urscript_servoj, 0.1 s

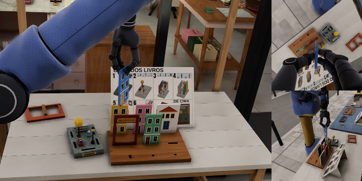R joints -5 129 -9 117 -58 26 75, 545 -639 384, 1 -1 -100, 67 74 0, 1, tips 0 -14 176, 15 10 178, -15 10 178. Torso joints 771. Base. Camera -678 -368 993, 84 -23 -49, -21 -97 8
servoj([-0.0929, 2.2443, -0.1555, 2.0334, -1.0148, 0.4618, 1.3134])
rq_move(253)
set_thumb([0.000, -0.014, 0.176])
set_index([0.015, 0.010, 0.178])
set_middle([-0.015, 0.010, 0.178])
set_torso([0.771])
set_base([0.000, 0.000, 0.0000])

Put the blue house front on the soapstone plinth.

servoj([-0.1539, 2.2793, -0.0608, 2.1057, -0.9573, 0.4640, 1.2047])
rq_move(255)
set_thumb([0.000, 0.014, 0.161])
set_index([0.015, -0.012, 0.167])
set_middle([-0.015, -0.011, 0.167])
set_base([0.000, 0.000, 0.0001])
